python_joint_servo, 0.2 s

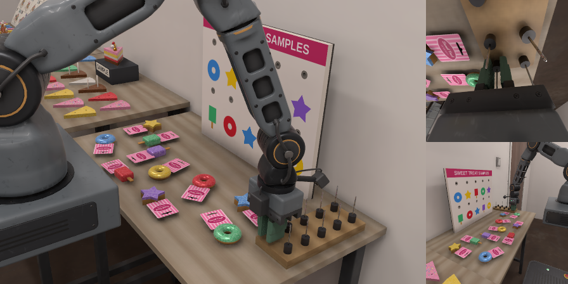R joints 24 52 105 0 23 -24, 453 -176 37, 0 0 -100, -1 -100 0, 15. Torso joints 541. Camera -63 -700 571, 52 73 -43, 82 -57 3
arm.servo_j([0.422, 0.903, 1.841, 0.007, 0.403, -0.421])
arm.gripper.move(0.015)
torso.move(0.541)

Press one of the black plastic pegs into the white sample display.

arm.servo_j([0.415, 0.863, 1.866, -0.003, 0.406, -0.405])
arm.gripper.move(0.000)
